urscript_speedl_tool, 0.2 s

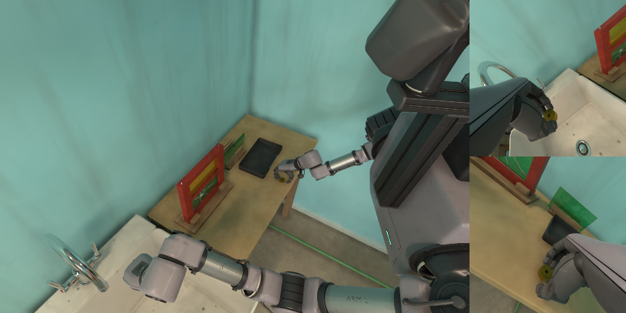R 258 1032 863, 0 100 0, -84 0 54, 39, tips 15 20 124, 23 74 125, 5 73 125, -11 40 66, -27 38 59. L -209 745 270, 0 100 0, 80 0 -60, 19, tips 16 -32 124, 22 -67 125, 5 -66 125, -12 -43 56, -28 -40 51. Base. Camera 1828, 1 71 70, 100 -1 0

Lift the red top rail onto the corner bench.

speedl(in_tool([0.007, 0.010, -0.090, 0.00, 0.00, 0.00]), a=5) # right
rq_move(153) # right
set_thumb([0.000, 0.000, 0.000]) # right
set_index([0.000, 0.000, 0.000]) # right
set_middle([0.000, 0.000, 0.000]) # right
set_ring([0.000, 0.000, 0.000]) # right
set_little([0.000, 0.000, 0.000]) # right
speedl(in_tool([0.000, 0.000, 0.000, 0.00, 0.00, 0.00]), a=5) # left
rq_move(244) # left
set_thumb([0.000, 0.000, 0.000]) # left
set_index([0.000, 0.000, 0.000]) # left
set_middle([0.000, 0.000, 0.000]) # left
set_ring([0.000, 0.000, 0.000]) # left
set_little([0.000, 0.000, 0.000]) # left
set_base([0.000, 0.000, 0.00])
